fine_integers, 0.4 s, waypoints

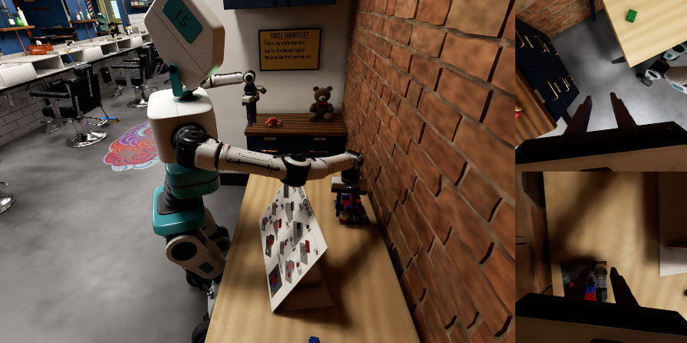R 607 -251 50, 0 -1 -100, -87 49 0, 44. L 421 460 219, 0 0 -100, -66 -75 0, 44. Base. Camera 43 -997 819, 22 82 -53, 96 -29 -5
60736,-25144,5022,15839,-27082,55,4422,42067,46026,21860,29379,-11103,-30,4421,0,0,0

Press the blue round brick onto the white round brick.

53690,-37562,7301,11133,-29317,-43,5822,42034,46004,21882,29383,-11104,-28,4421,1,-3,-1
